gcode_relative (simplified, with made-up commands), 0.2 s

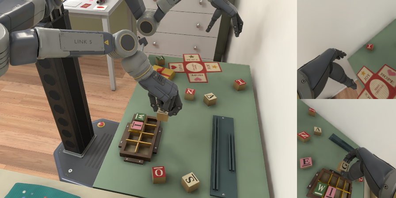R 448 -246 113, 0 0 -100, 100 7 0, 30, tips 15 24 125, 23 69 125, 7 69 126, -10 41 59, -22 40 54. L 561 219 172, 0 0 -100, -100 0 0, 96, tips 15 12 123, 21 -106 124, 4 -106 125, -13 -107 122, -28 -104 102. Base. Camera 589 -789 626, -25 72 -65, 95 32 -1

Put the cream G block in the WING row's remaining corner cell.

T1 G91 G1 X-7.3 Y-10.0 Z0.3 A0.3 B0.0 C-8.5 S15.4
